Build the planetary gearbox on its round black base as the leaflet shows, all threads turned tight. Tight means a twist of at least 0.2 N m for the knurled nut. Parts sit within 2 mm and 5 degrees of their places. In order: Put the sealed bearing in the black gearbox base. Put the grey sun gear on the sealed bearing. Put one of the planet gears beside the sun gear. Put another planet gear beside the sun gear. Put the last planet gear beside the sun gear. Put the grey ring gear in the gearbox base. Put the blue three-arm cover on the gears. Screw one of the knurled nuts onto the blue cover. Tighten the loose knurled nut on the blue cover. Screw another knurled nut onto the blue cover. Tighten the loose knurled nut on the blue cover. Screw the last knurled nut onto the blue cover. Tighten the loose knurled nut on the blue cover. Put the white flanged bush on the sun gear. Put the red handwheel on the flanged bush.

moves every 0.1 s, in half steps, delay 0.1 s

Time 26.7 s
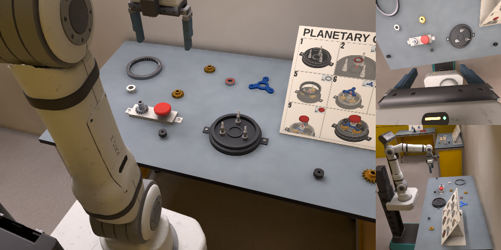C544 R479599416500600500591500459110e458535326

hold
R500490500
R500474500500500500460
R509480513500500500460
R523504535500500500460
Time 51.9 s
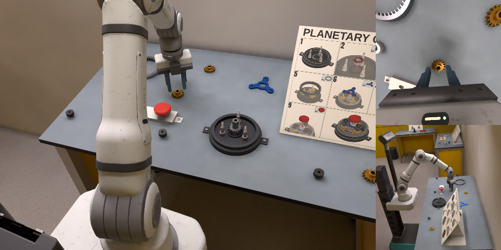C544 R479672468501600500598499517038e468556395

R499518498
R500520500
R503514501
R502508499
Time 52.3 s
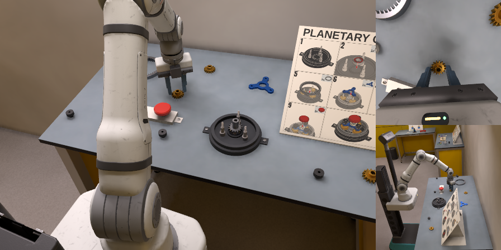C544 R479675467501600500598499517038e468557396

hold
hold
R500498500501500502470
hold
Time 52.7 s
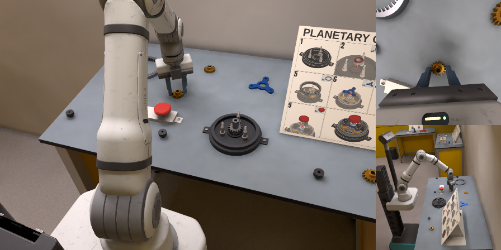C544 R479676467500600500598500517038e468558396

hold
hold
hold
hold
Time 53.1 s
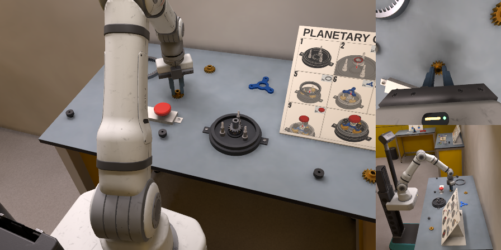C544 R479676467500600500598500517018e468557396

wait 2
R502484499
R504468495
R520460479500498500500
R539458464
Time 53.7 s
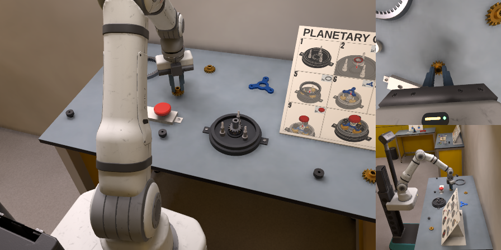C544 R480671466500600500598500518018e468556394

R556458450500496500500
R563462440497496499500
R569466434497496499500
R571470433499496498500
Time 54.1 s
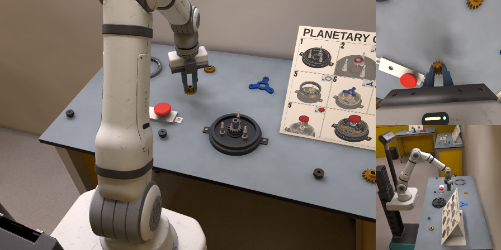C544 R493663455500600500598500520018e472550384

R571470433500496500500
R569470434500496500500
R570472436499496498500
R572474435499496498500
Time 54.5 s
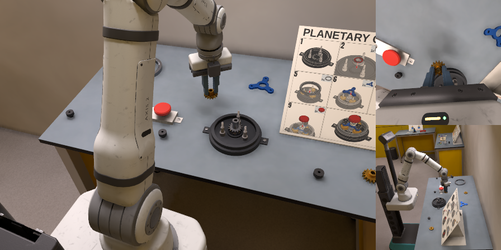C544 R508656440499600500597501523018e476544372

R570478436499496498500
R563486440499496498500
R545506455
R528520474
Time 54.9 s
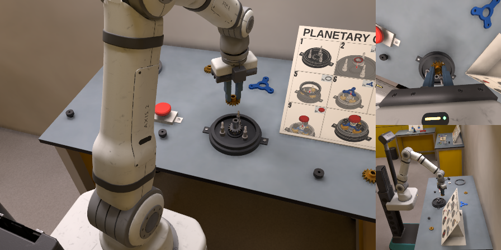C544 R522653427500600500597500526018e479541364

R514524488
R505518497
R500508500
hold
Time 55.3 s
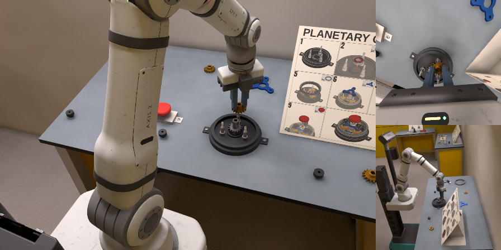C544 R525657424500600500597500526018e481542364

hold
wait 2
R500508500
R500516500
R499520498
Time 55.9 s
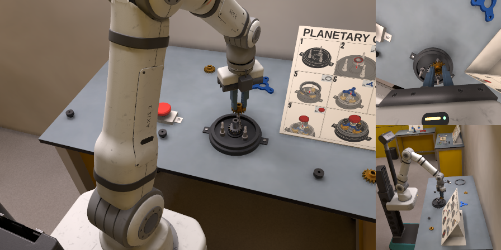C544 R525658424500600500597500526018e482542365

R499520498
R499518498
R500518500
R500516500
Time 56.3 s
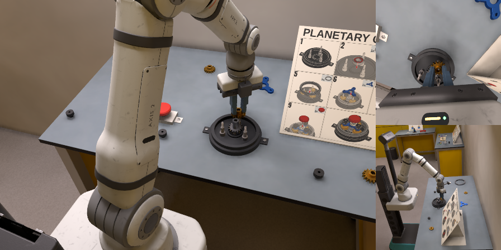C544 R525663424500600500597500526018e483544367

R500516500
R500516500
R500516500
R499512498
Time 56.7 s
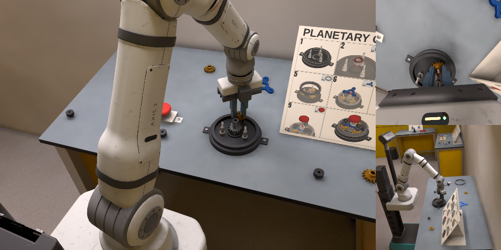C544 R525667424500600500597500526018e484545369

R499508498
R500504500
hold
hold
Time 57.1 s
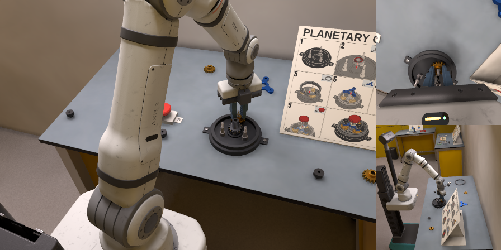C544 R525669424500600500597500526018e485545370

R500500500500500500510
R500500500500500500507
hold
hold
R500492500
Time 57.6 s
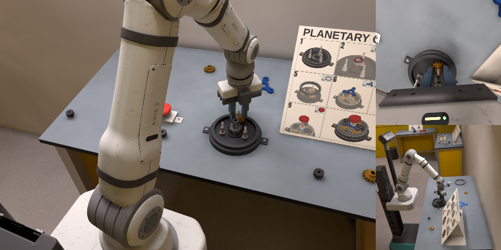C544 R525669424500600500597500526025e485545370

R500478500
R498462501500500500513
R494450509500502500500
R482454531500508500500
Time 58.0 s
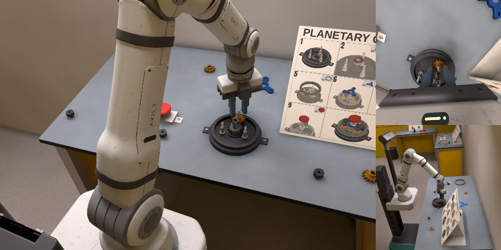C544 R524663425500600500597500526025e484544368

R467472561500514500500
R458490581501518502500
R454502589501518502500
R454506589500518500500
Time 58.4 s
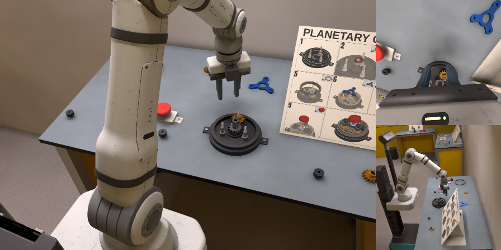C544 R517658439500600500599500515038e480544371

R454508589500518500500
R457510590501518502500
R461510592501518502500
R467510594500518500500
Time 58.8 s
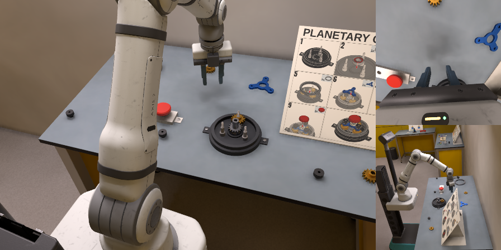C544 R508659459500600500600500501038e479550383

R477510598500518500500
R489510599503518501500
R501510598503518501500
R512512596501518502500
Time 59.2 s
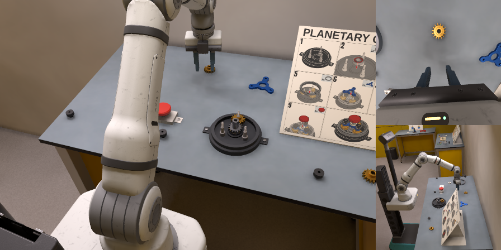C544 R504662480500600500599500488038e479561398

R521518592500518500500
R522526575502514499500
R515536550502508499500
R508534526503504501500
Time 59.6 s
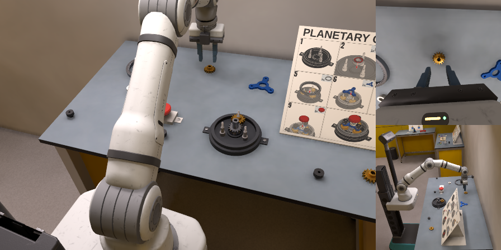C544 R507666498500600499597500476038e482577412

R504528509
R503516501
hold
hold
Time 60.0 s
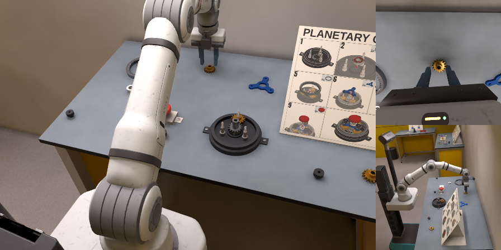C544 R508672500500600500597500475038e483583416

hold
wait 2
R500508500
R502518499
R502520499
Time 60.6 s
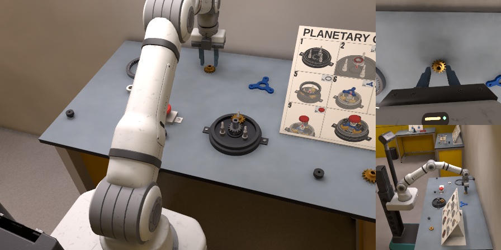C544 R508673500500600500597500475038e483583416

R502514499
R500506500
hold
R500498500500500500470
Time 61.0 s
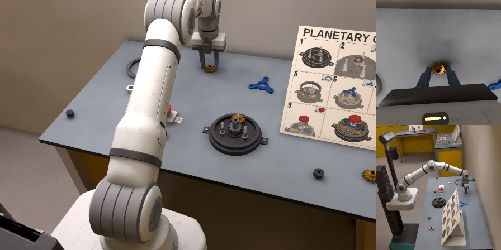C544 R509676500500600500597500475038e483584417

hold
R500500500
hold
hold
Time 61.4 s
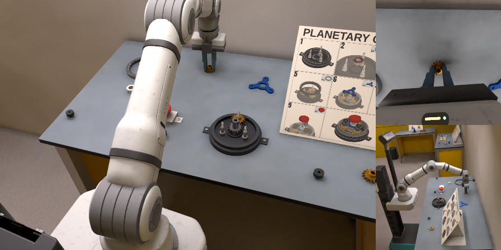C544 R509676500500600500597500475019e483584417

hold
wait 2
R499484498500502500500
R500468493500504500500
R501460470500510500500
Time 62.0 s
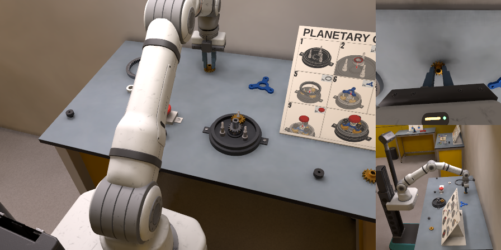C544 R509674500500600500597500474018e483584416

R502460443500516500500
R504462420500522500500
R505466407497524499500
R504472403497524499500
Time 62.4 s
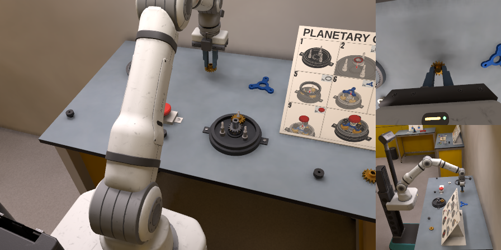C544 R509666486500600501592500461018e482571407

R504476403500524500500
R503478401500524500500
R505478400498526501500
R506478402498526501500
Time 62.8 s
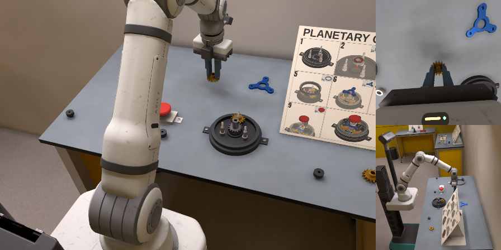C544 R510661465500600501583500445018e481556392

R504476403498524501500
R503476401498524501500
R504478403499524498500
R506478402499524498500
